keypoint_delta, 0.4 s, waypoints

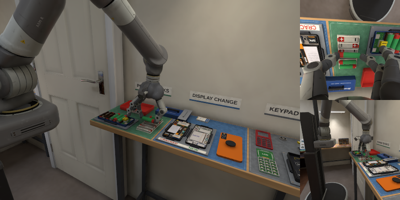R 3 354 730, -7 100 4, -87 -9 49, 59, tips 0 -43 175, 30 94 176, 0 40 178, -30 106 172. Base. Camera 406, 1 35 94, 100 -2 0

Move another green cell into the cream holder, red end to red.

R500501500490498506515502492t500516497i500502499m500473493r500503498 B501500500
